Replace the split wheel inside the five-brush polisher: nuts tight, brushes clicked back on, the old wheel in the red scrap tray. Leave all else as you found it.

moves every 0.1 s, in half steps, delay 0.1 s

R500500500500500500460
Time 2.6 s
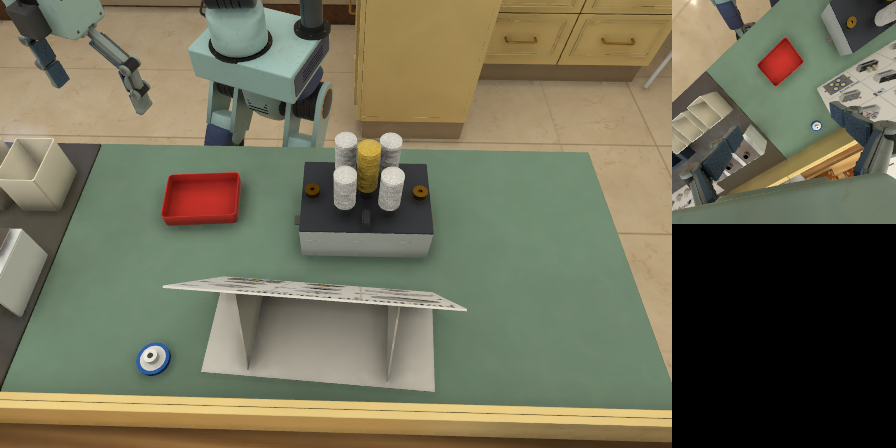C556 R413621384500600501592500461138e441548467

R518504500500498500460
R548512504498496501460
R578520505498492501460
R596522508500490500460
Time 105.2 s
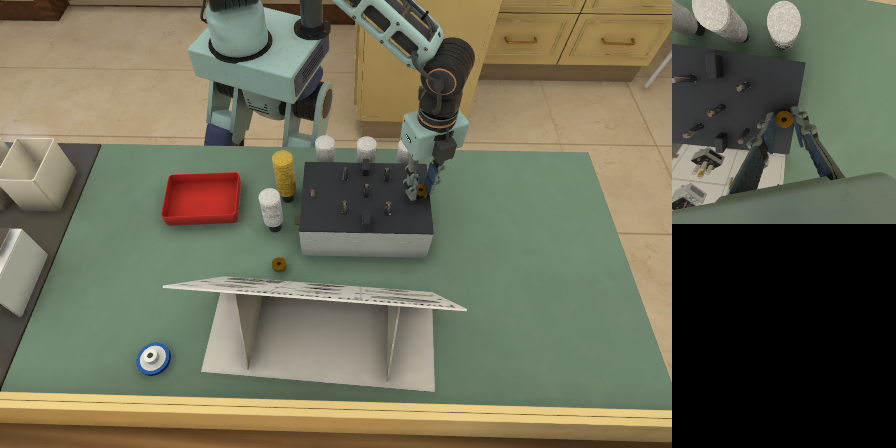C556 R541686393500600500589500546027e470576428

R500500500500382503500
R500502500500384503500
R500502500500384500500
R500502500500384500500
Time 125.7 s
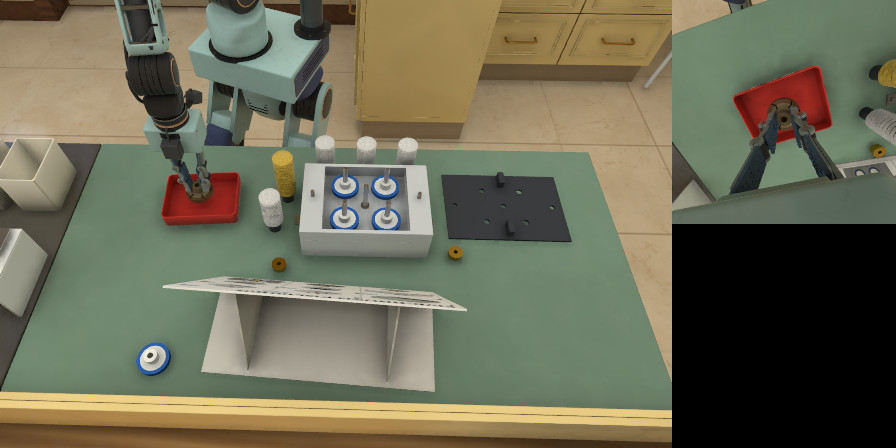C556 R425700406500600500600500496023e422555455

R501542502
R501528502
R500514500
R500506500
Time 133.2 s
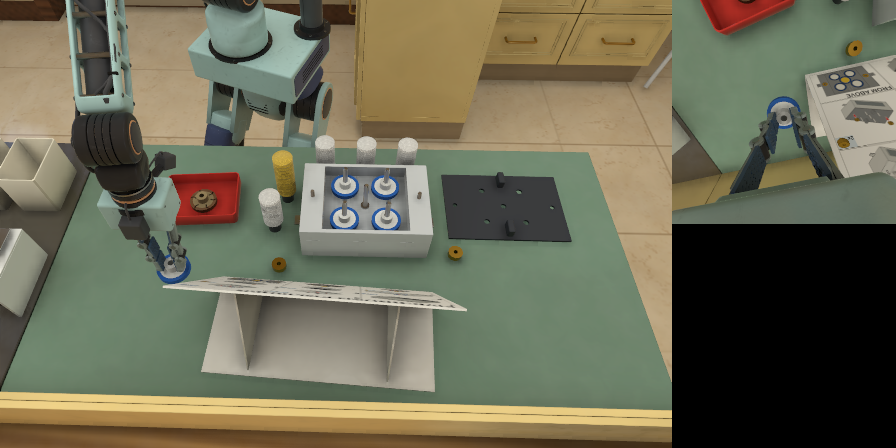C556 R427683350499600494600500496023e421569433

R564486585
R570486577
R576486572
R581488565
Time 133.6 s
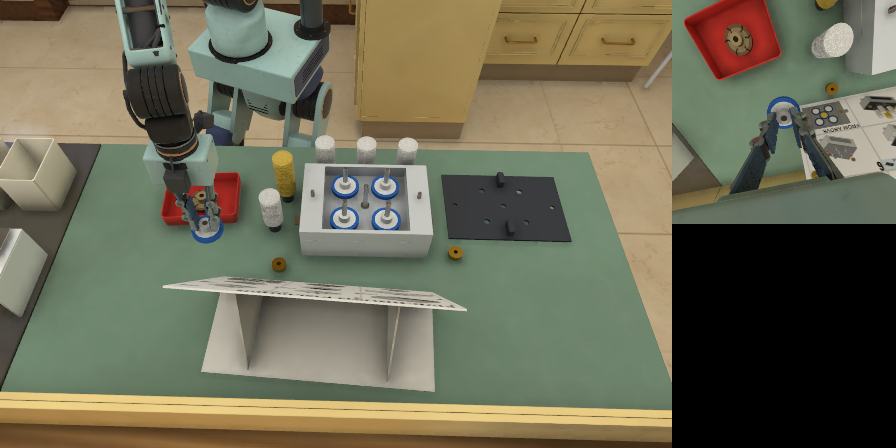C556 R442679371499600494600500496023e429558446

R587486560e530478535
R592486550
R594486543
R600486538
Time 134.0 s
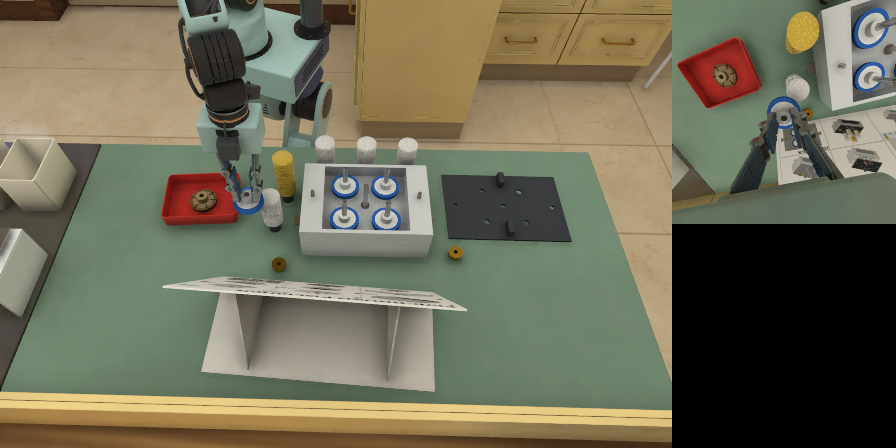C556 R460676385499600494600501496023e436553454

R601486533
R603486523
R604486517
R604488512
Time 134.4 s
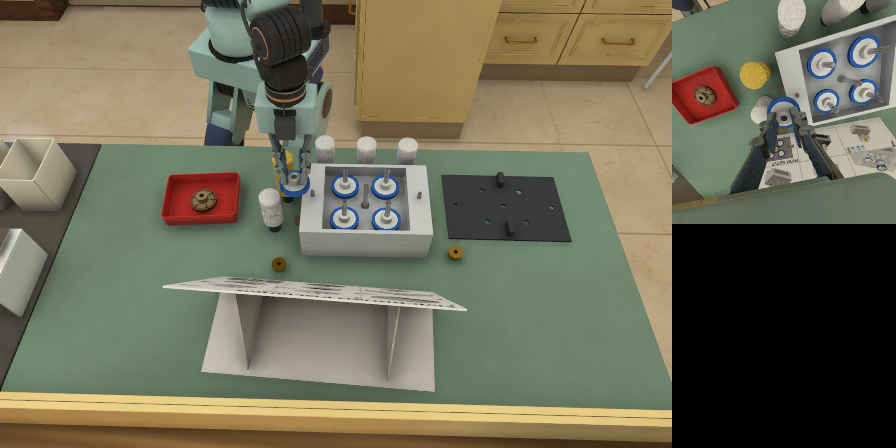C556 R482673392499600495600501496023e444552456

R603486507
R603488502
R594492499
R566506497
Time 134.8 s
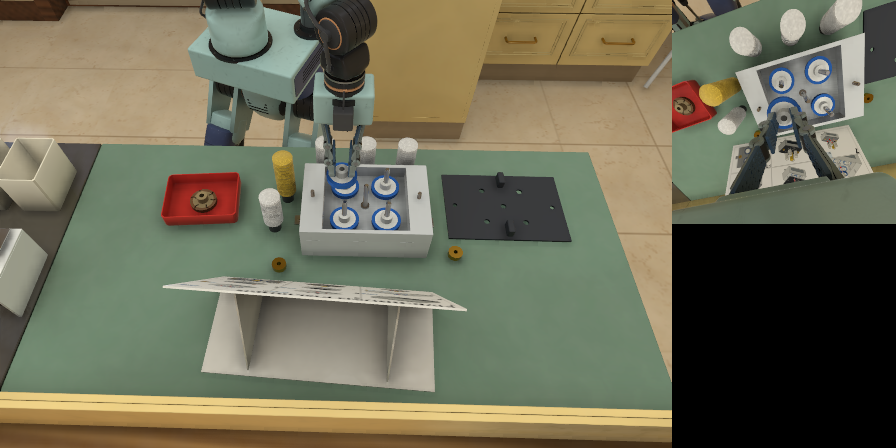C556 R505670394499600495600501496023e452555450

R533522498
R510520499
R500510500
R499504498499500498500
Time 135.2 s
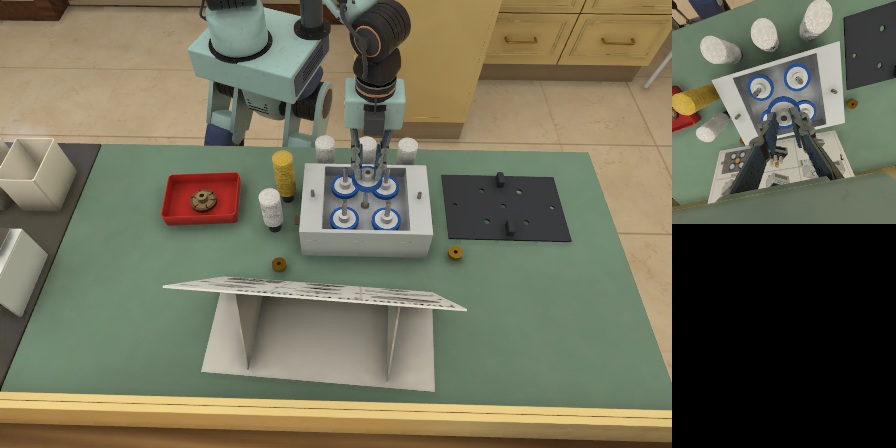C556 R514673394499600495600501496023e456558445

hold
hold
hold
R500506500
R500510500
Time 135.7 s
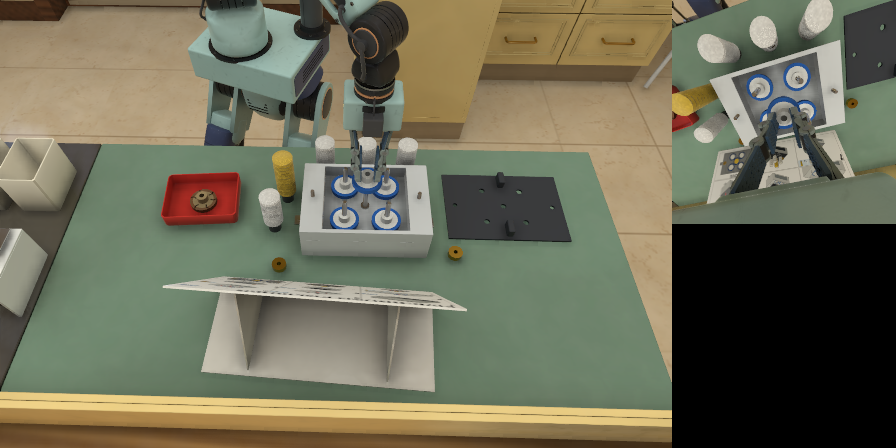C556 R514674394500600495600500496023e456558445

R500514500
R500514500
R500512500
R500510500
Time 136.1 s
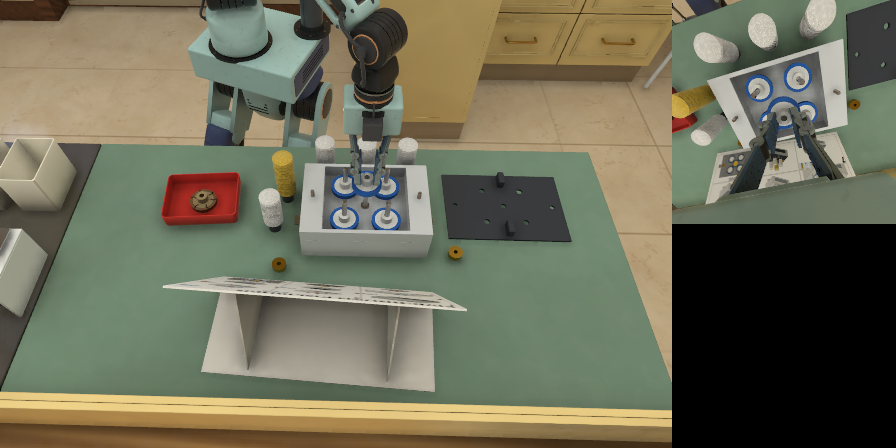C556 R514677394500600495600500496023e457559444

hold
hold
hold
R500518500
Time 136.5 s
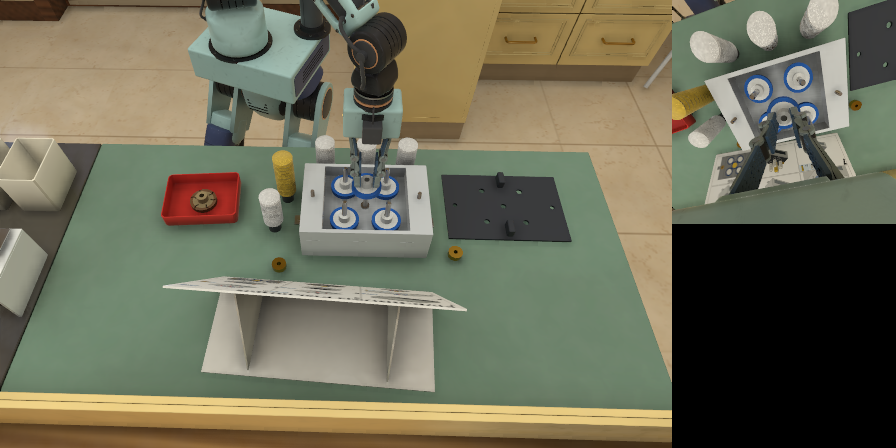C556 R514678394500600495600500496023e457559443

R500536500
R502546499
R500546500
R500544500
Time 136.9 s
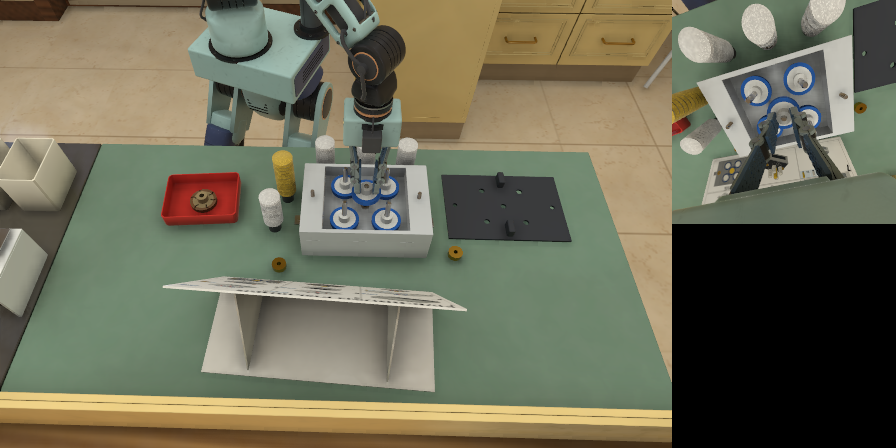C556 R514684393499600495600500496023e459562440

R500536500
R500524500e501512486
R500514500
hold
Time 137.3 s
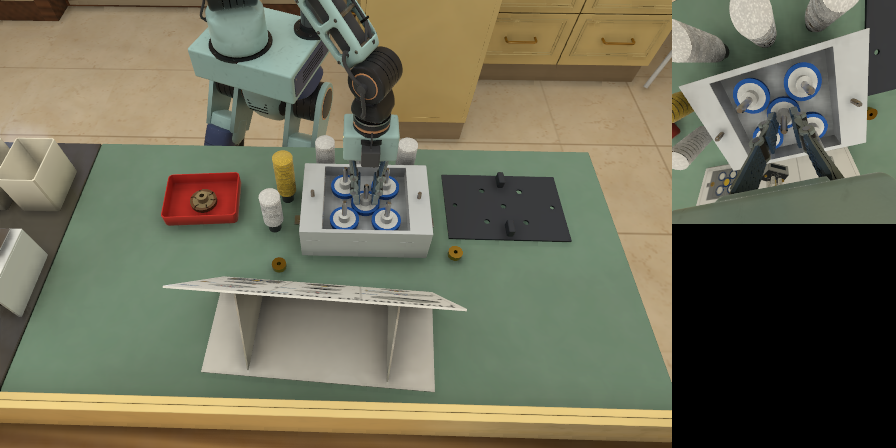C556 R514692394500600495600500496023e460565436

hold
R500500500
hold
hold
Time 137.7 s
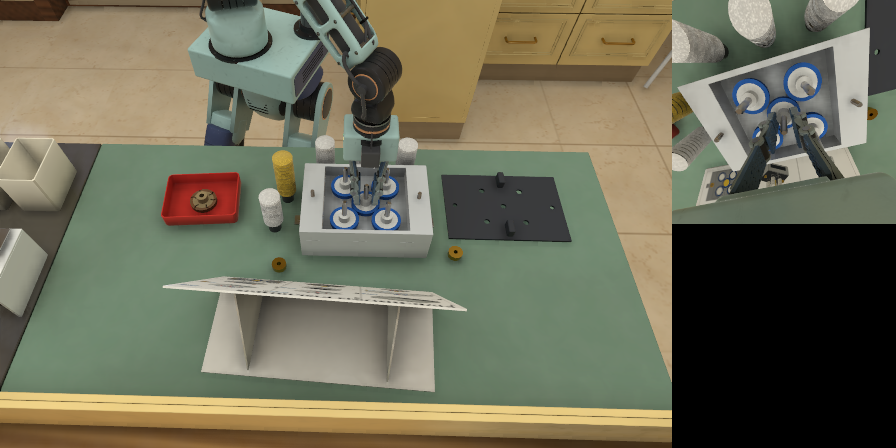C556 R514692394500600495600500496023e460565436

hold
R500500500500500500513
hold
hold
hold
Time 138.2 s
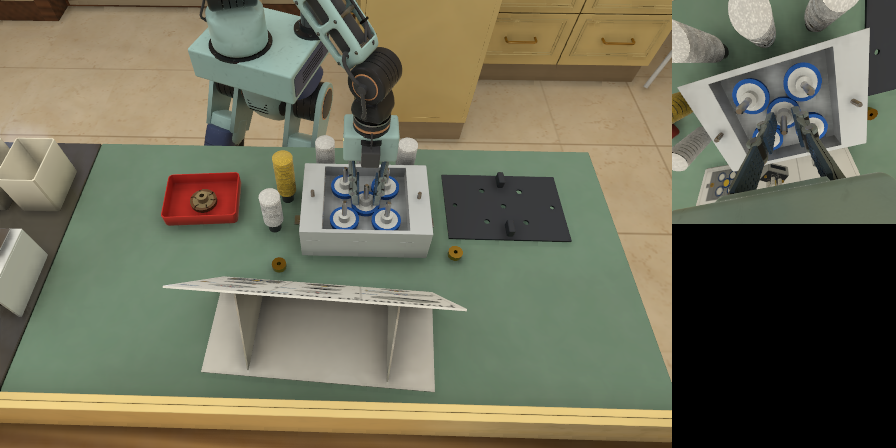C556 R514692394500600495600500496034e460565436

hold
hold
R500474500
R500444500500500500496
R500418500
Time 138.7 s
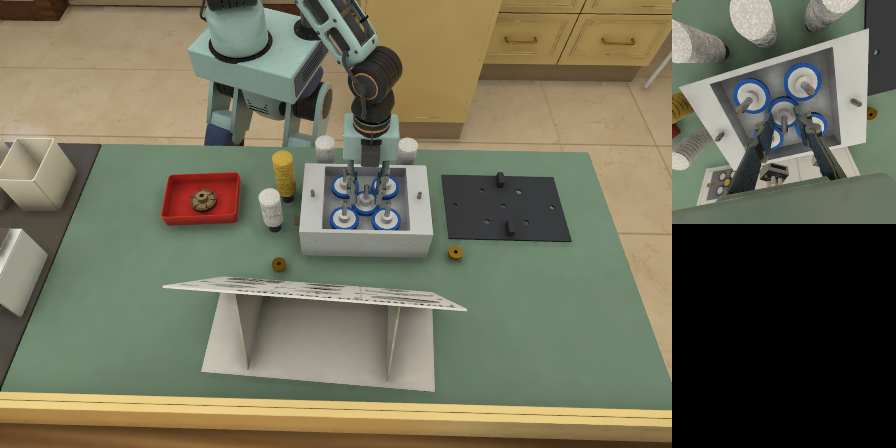C556 R514690393500600495600500496036e460564437

R504408502
R527422511
R555448519
R579490525503500500500
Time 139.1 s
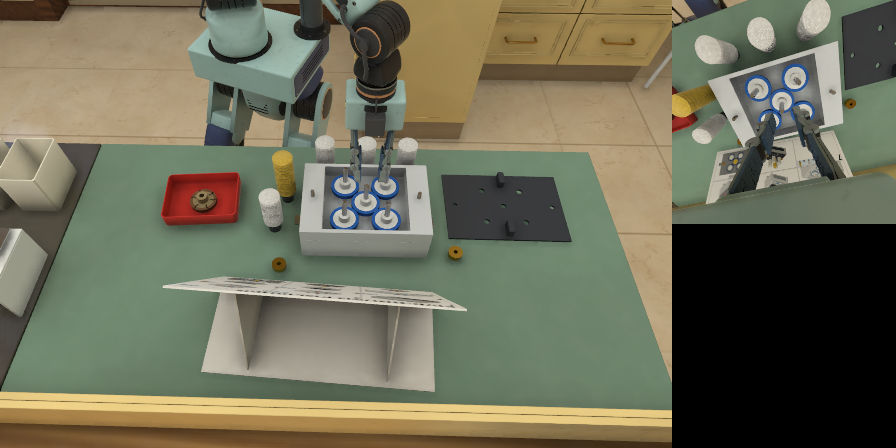C556 R515674394500600494600500496032e457558446

R589524527
R593540529503500500500
R593540529
R593540529502500499500
